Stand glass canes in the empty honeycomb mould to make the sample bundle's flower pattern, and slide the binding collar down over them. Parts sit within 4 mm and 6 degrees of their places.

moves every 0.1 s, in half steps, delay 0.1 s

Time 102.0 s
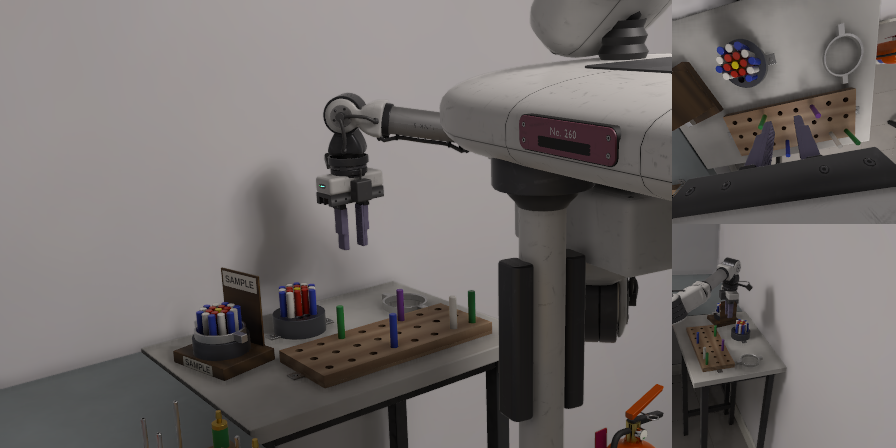C515 R501611624500600501583500556028e583571598

R606512468
R606524468
R600538468
R594552470
R581570475
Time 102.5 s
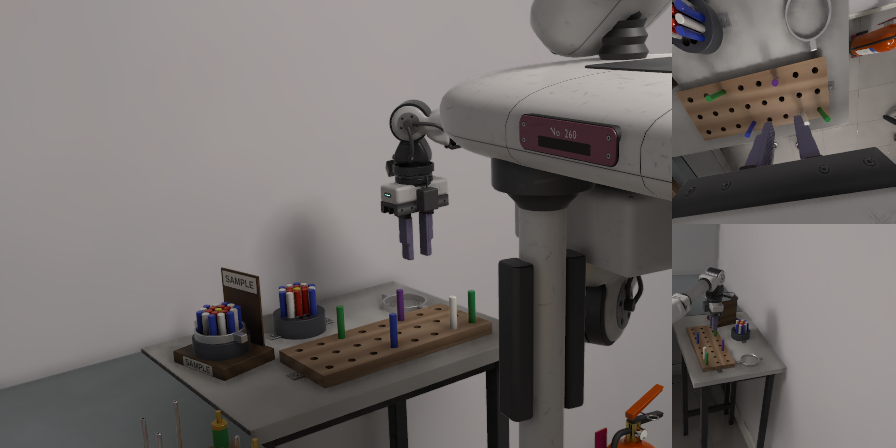C515 R528617616500600501583499556028e610574590

R563580482498500502500
R539574488
R518556493500500500500
R504530498
hold
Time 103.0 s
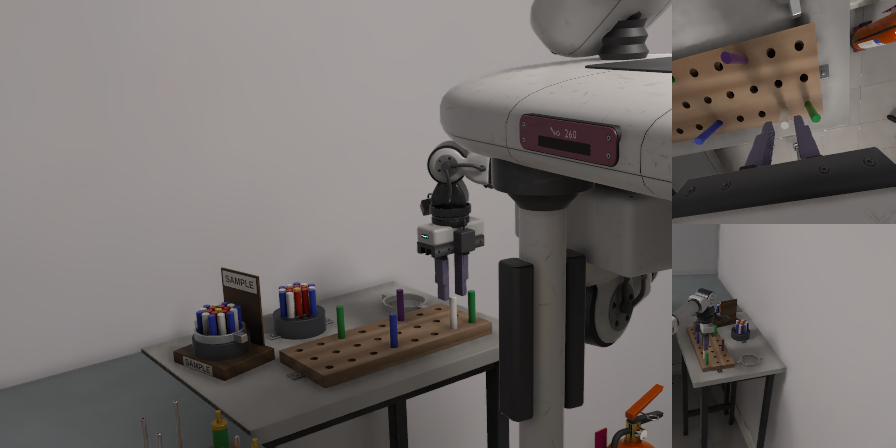C515 R539634613500600500583500557028e625585584

hold
hold
R500500500500500500472
hold
hold
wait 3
